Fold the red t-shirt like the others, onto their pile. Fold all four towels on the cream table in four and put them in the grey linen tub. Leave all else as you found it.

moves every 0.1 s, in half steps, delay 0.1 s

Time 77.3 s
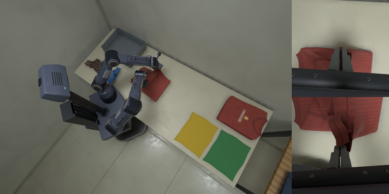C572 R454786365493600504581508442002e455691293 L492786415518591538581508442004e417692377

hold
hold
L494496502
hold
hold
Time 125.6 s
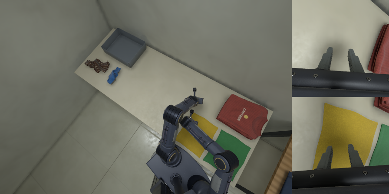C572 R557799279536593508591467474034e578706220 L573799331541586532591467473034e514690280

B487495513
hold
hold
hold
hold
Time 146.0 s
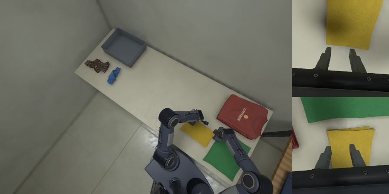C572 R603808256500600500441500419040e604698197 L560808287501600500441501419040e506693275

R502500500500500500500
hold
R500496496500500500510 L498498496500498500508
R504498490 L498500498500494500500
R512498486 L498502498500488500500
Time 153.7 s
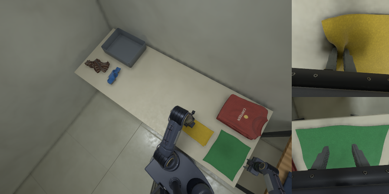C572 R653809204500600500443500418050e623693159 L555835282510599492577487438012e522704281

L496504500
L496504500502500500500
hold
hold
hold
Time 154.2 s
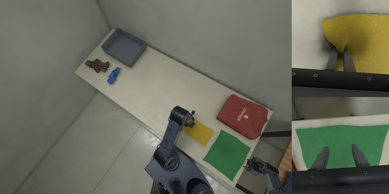C572 R653809204500600501443500418050e623693159 L555835283510599492577487438012e522703281

hold
L498492500502500504500
L498484498504500508500
L504474494508500510504
L510466490508500510500
L518460484508500512500
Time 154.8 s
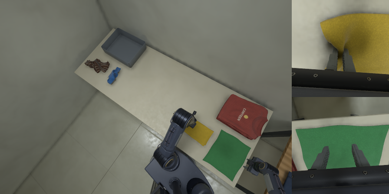C572 R653809205500600500443500418050e623693159 L555831282505600496578494437010e526700276

L522460480508500512500
L528464478510500510500
L532466474510500510500
L536472470508500512500
L538476468508500512500
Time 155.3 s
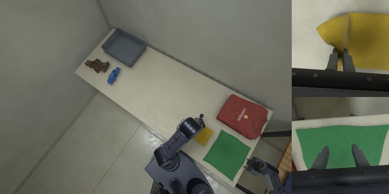C572 R653809204500600500443500418050e623693159 L563821276495600504578506437010e534693261

L542482466508500510500
L542486466508500510500
L534492472508500508500
L526496480506500506500
L512498488502500504504
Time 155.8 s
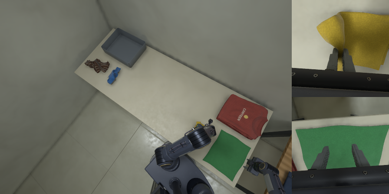C572 R653809204500600500443500418050e623693159 L573818268486598511577518438010e544692249

hold
L498500500
hold
hold
hold
L510496490502500500500
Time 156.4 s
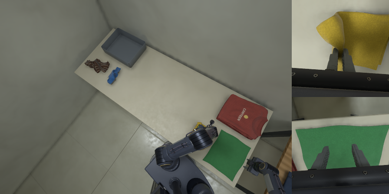C572 R653809204500600501443500418050e623693159 L575818267485598511576519438009e545693247

L522496480506500502500
L532502472508500506500
L538508470508500510500
L536516470508500510500
L534520474508500510500
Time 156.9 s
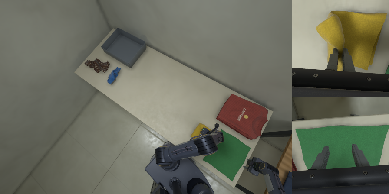C572 R653809204500600501443500418050e623693159 L582819261480596517575526439009e552695240

L528524480508500510500
R498498500 L524528482508500510500
L516532484508500510500
L512532488508500508500
L506530494506500508500
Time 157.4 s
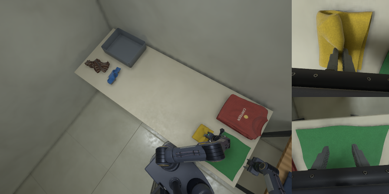C572 R653809204500600501443500418050e623693159 L589826256471593524572538442009e563705232

L502522498506500506500
L498512498
hold
hold
hold
hold
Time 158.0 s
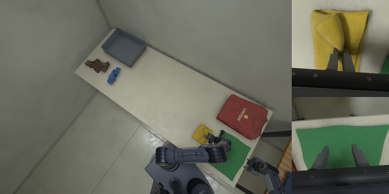C572 R653809204500600501443500418050e623693159 L590830255468591527571542443009e568711229

hold
L498500502
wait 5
L498496500500500502540
L500492500500500502540
L502492498498500498540
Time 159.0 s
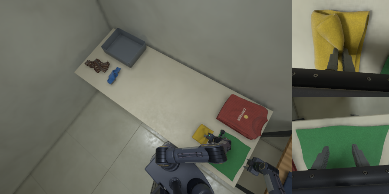C572 R653809204500600501443500418050e623693159 L590830255467590527570543443009e568711229

L502492496496500496540
L502486496494500492540
L506480496490500486525
L506472494486500482500
L506466496484500480500
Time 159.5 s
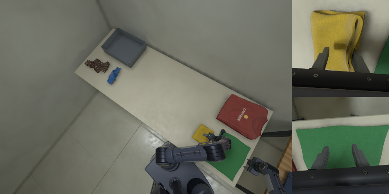C572 R653809204500600501443500418050e623693159 L592827254474594521573534441049e565707232

L504458496482500478500
L500458498484500478500
L500470498490500486500
hold
hold
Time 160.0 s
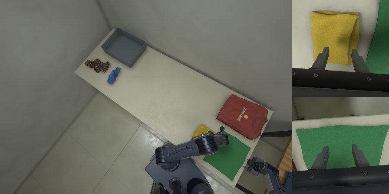C572 R653809204500600501443500418050e623693159 L593818254489599509577514438050e553697240

hold
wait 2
R498502498 L500498496498504500500
R498506498 L504498494498512498500
R496508496 L506498492498518498500
R496510496500502500500 L508500488498522500500
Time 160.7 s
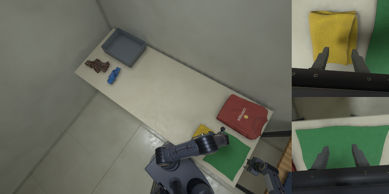C572 R653809204500600501443500418050e623693159 L593818253489599509574514435050e553697241

R496514496 L512500486496526500500
R496516496500502498500 L514500484496530498500
R496516494 L514500484496532498500
R496518494500502500500 L514498482496534498500
R498518496 L514498482496534500500
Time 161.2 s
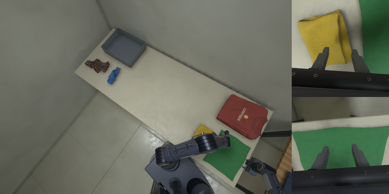C572 R653813203500600500442501419050e624695161 L597818249492599508556511418050e553698242

R498518496498502500500 L514500482496534498500
R498518496 L512500484496534498500
R498518498500502498500 L512500484496534498500
R498518498 L512500484496534498500
R498518500 L512500484496534498500
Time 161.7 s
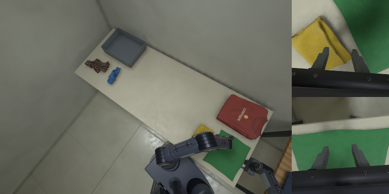C572 R653819202500600500440500420050e626697163 L601818245496600506527507404050e554699244

R498518500 L512500484496534500500
R498518498 L512502484496534500500
R498518498 L512502484496534498500
R498518500 L512500484496534498500
R498518500 L510502486496534498500
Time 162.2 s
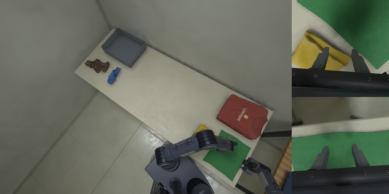C572 R653824202500600500440500420050e628700165 L605819240498600504495504400050e555701247

R498518500 L510502486496534498500
R498518500 L510502484496534498500
R498518498 L510504486496534498500
R498518498 L510514486496534500500
R498516500 L508526488498530500500
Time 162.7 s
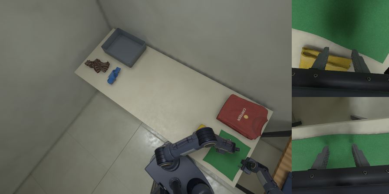C572 R653830202500600500440500420050e630704168 L608820236500600500464500407050e556704250

R498516500 L506544488500528500500
R498512500 L506554490500524498500
R498510500 L504554492500518498500
R496506500 L502540496500514500500
L500524498500508500500
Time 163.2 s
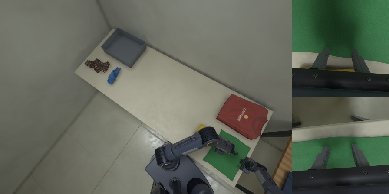C572 R653834202501600500440500420050e632706170 L611831234500600500443500418050e562713251

hold
R498498500
hold
R498500500
L496502500
R498502500 L496506500
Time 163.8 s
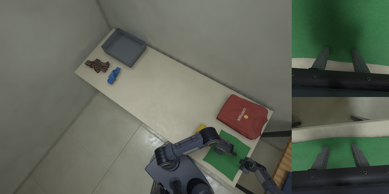C572 R653835202501600500440500420050e632707170 L611834233500600500440500420050e564716251

L498508500
L498508500
R498500500
R498502500
R498502500
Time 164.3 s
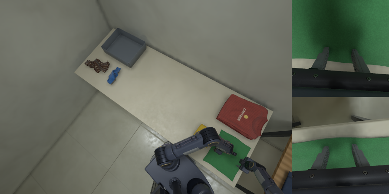C572 R653835202501600500440500420050e632707171 L611835233500600500440500420050e564716251

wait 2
R498500500500500500495 L498508500500500500495
R498502500
L498506500
R498502500500500500495 L496506500500500500495
hold
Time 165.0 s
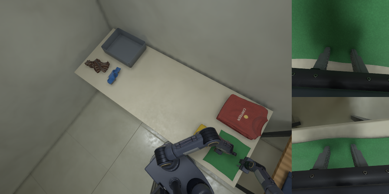C572 R653835202501600500440500420041e633707171 L611835233500600500440500420041e564716251

R498502500500500500495 L496506498500500500495
hold
R498502498500500500495 L496506500500500500495
hold
R498502500500500500495 L496506500500500500495
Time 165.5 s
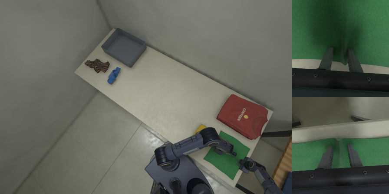C572 R653835202501600500440500420031e633707171 L611835233500600500440500420031e564716251

L496508500
R498504500500500500495 L496508500500500500495
L496506500
R498502498500502500495 L496506500500500500495
hold
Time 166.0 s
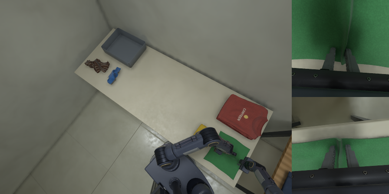C572 R653835202500600500440500420018e633707171 L611835233500600500440500420018e564716251

R498502500500500500495 L496508500500500500495
hold
R498502500500500500496 L496506502500500502496
hold
R498504498500500500497 L498508502500500500497
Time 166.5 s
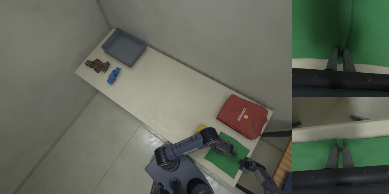C572 R653835202500600500440500420009e633707171 L611835233500600499440499420011e564716251

hold
R498502498500500500497 L496506502500500500497
hold
hold
hold
L496508502500500500497
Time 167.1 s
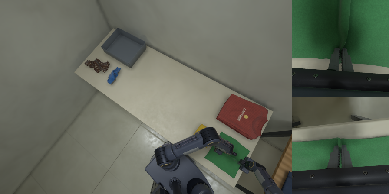C572 R653835202500600500440500420004e633707171 L611835233500600499440500420005e564716251

R498504498500500500504
hold
L494508502502500502504
hold
hold
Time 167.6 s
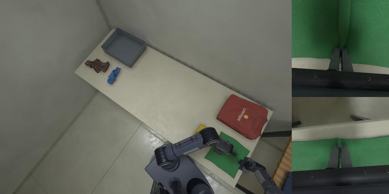C572 R653835202500600500440500420004e633707170 L611835233501600500440500420005e564716251

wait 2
R498496498 L494500502
R498488498 L494494502
R498482498 L494486500
R498476498 L496478500
R498470498 L496472498
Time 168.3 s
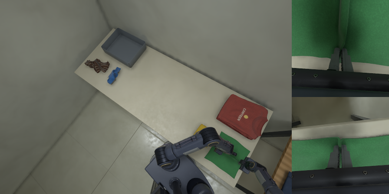C572 R653833202500600500440500420004e632706169 L611834233500600500440500420005e564715251

R496468498 L496468498
R496466498 L496466498
R496462498 L496464498
R496458498 L496460496
R494458496498500500500 L494456496
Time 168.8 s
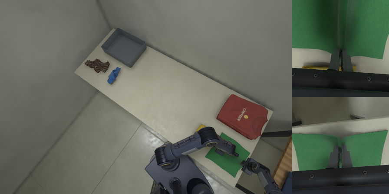C572 R652825201500600500440500420004e628700166 L611826233500600500440500420004e560710251

R494456494 L494456496500502502500
R492454494 L494456494
R492454494 L494454492
R492452492498502500500 L492452492498500502500
R490450490 L490450490
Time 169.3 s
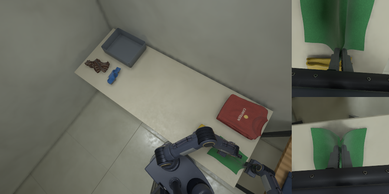C572 R651813200500600500440500420004e622693160 L610814231499600500440499420004e555703250

R490446488496500502500 L490448488498500502500
R488448488 L488448486498500502500
R488448486498500502500 L488448486496500502500
R488454486498500502500 L488452486
R488460486496500502500 L488460486498500502500
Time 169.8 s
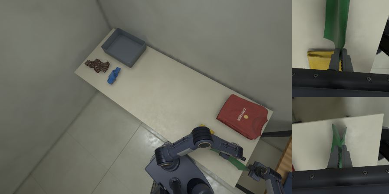C572 R649800197499600498440497420004e615686153 L607800228498600498440497420004e548696250

R490468486 L490470486498500502500
R490478488496500502500 L490478488496500502500
R488490488494500504500 L490490488494500504500
R488500488492500506500 L488502488490500506500
R490510488488502508500 L488512488488500508500
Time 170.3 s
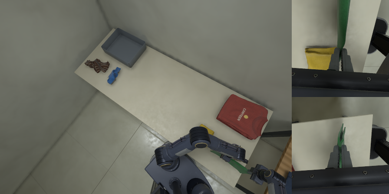C572 R646793193497600494440494420004e611684150 L605793224496600495440493420004e545693250

R492518490486502508500 L490518490488500508500
R494524492486500508500e528520524 L494522494486500508500
R496526498486500510500 L498526500484500510500
R504530508484500510500 L504530510484500510500
R510534518484500510500 L510536518484500510500
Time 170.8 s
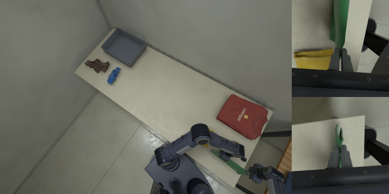C572 R645798191489598483441480422004e616688155 L604798223488598483441479422004e548699255

R514536524484500510500 L512536524484500510500
R514536526486500510500 L514536524486500510500
R514534526488500508500 L514534526488500508500
R516530524490500506500 L514532526492500506500
R516528526492500504500 L516530528494500504500
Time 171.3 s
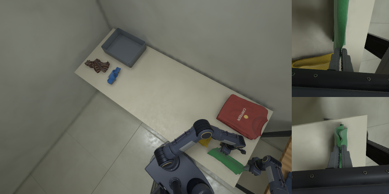C572 R649808197479593470443464426004e626699169 L608808229479593470444464426004e555712262

R518530528494500504500 L516530528494500504500
R518530528494498504500 L516530528492500506500
R518530528492500504500 L516530528492500506500
R518528528492500504500 L516530528494500504500
R516528528494500504500 L516528528496500502500
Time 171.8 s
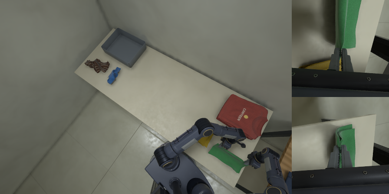C572 R655816205475590464445457429004e632711179 L613816236474590464446456429004e561724265

R516530526496500502500 L516528528496500502500
R516530526 L516530526496500502500
R516528524498500502500 L516530526
R514526524 L514528524498500502500
R514524522498500502500 L512524522
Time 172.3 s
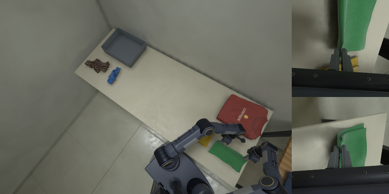C572 R660824212473588461446453430004e635724187 L618824243472588461447452430004e565736266

R512522520496500500500 L510522520498498502500
R510520518 L510520518
R510518516498498500500 L510518516498500500500
R508514512 L506514514
R506512510 L504514512498500502500
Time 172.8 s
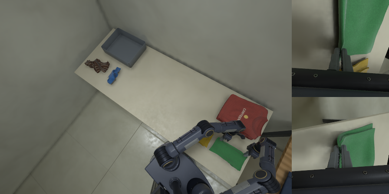C572 R663830217472587459447451431004e636735193 L622831249471587460448450431004e568746264

R504510510498500500500 L504510510
R504508508 L504508506
L500504504
hold
hold
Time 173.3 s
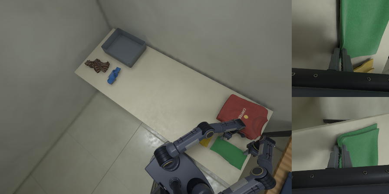C572 R665833220472587458447450431004e636741195 L623834251471586459448449431004e569752263

hold
R498494500500500502540 L498496500500500498540
R500490502502502502540 L500492502502500498540
R500490502502502502540 L500488502502500498540
R500490502500500500540 L500488502500502498539
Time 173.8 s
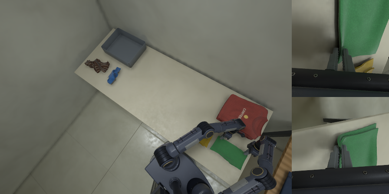C572 R666832220471587460447450431004e636740195 L624833252471587459448450431016e569751263

R502490504500498500537 L502490504500500498500
R504490508504500498500 L504492508504500498500
R506490514508500494500 L506490514510500494500
R508486516514500490500 L508486516514500490500
R508476516520500486500 L508478516520500486500
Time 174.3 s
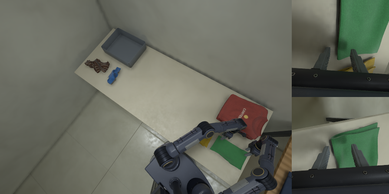C572 R667830223473589463446454429048e636739195 L626830254474589463446455429044e569749263

R506466510524500482500 L504468510524500484500
R500452502528500480500e496412448 L498452502528500480500
R492444492528500482500 L492444490528500480500
R484440478528500482500 L484440478528500482500
R478446472526500482500 L478446472524500484500
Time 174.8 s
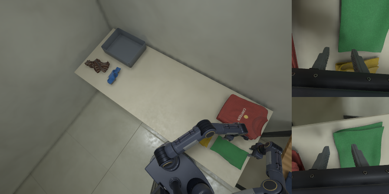C572 R668819223489598485441481422048e634719184 L626820254490598485441482422048e563727263

R484466478516500488500 L482466480516500488500
R492488492
L498500502
hold
hold
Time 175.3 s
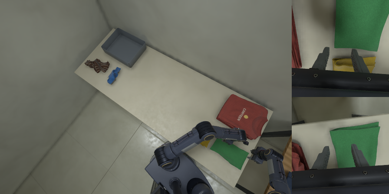C572 R665814220496600494440493420048e630706174 L623814251496600495440494420048e559714259

R496498496502496500500 L490498500500494500500
R496500496502490500500 L486498504498488500500
R496500494502482500500 L480500508498484500500
R494502494502478500500 L474500510498478500500
R494504492504474500500 L468500508498474500500
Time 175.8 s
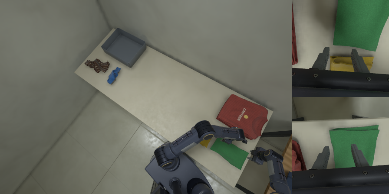C572 R665814219496600495448494415048e631706173 L620814252497600493447493415048e557713260

R494504492504470502500 L464500510498470500500
R494504490504466502500 L462500512498466500500
R492504490506466500500 L458500514498464500500
R492504490506466500500 L458498514498466500500
R494502488504466500500 L460500514496466500500
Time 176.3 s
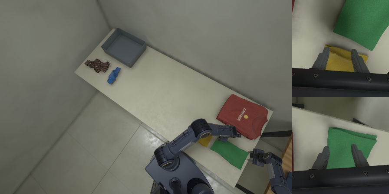C572 R664816217496600499474498403048e632706169 L611815256499600491475491404048e551707262

R494504490504464500500 L460500514496464500500
R494504490506464500500 L460500514498464500500
R492504490506466502500 L460500512498466500500e474486512
R492504490504466502500 L460500514498466500500
R492504490504466500500 L460500514496466500500
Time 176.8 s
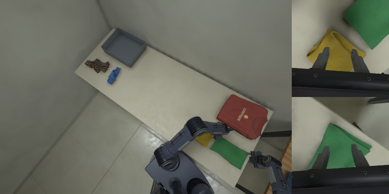C572 R663817214495600502507502400048e634706164 L601815259503599489507488401048e544702264

R492504490506466500500e512508478 L460500514496466500500
R494504488506466500500e512510476 L460500514498466500500
R494504488504464500500e510510480 L460500514498466500500
R492504490504466500500 L460500512498466500500
R492504490506466500500 L460500514498464500500
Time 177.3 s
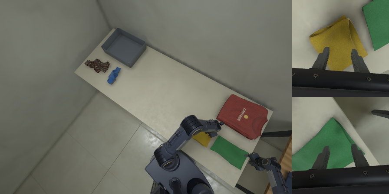C572 R661819211494600504539506408048e636707158 L591815264507599488538486409048e537698265

R492504490506466500500 L462500514498466500500
R492504490504466502500 L462500514498466500500
R494504490504468502500 L462500514496466500500
R494504490504468500500 L462500514496468500500
R494504490504472500500 L466500512498472500500
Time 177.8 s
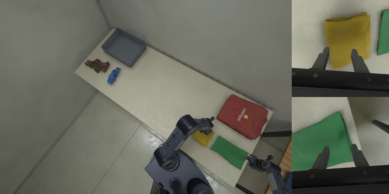C572 R660820209491599507565511425048e637709153 L581816267511599488565484426048e531694265

R494502494504476500500 L472500510500476500500
R496502492502482500500 L478500508500482500500
R496500494502486500500 L482500506498486500500
R496500498502492500500
hold
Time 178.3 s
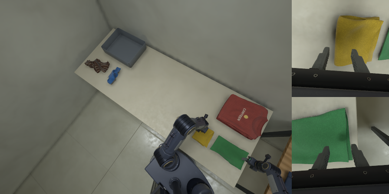C572 R659821207490599508578513438048e638710150 L575816270513599489577483439048e527692266

hold
R498498498
R498500498 L498502498500500498504
R498514500500498500500 L502518496
R498528502500496500500 L506538492500500496500
R498538502500494500500 L510552490498500496500
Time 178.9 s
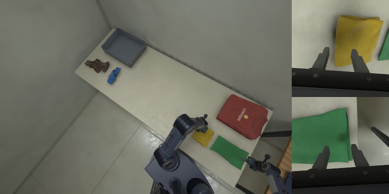C572 R659822207490599508578513439048e639711150 L575818269514598488577482439051e528693266

R498540502500494500500 L508554488498500496500
R498540502500496498500 L508552490498502494500
R498534500500496498500 L506544490498502494500
R496520500 L504526494
L500508496
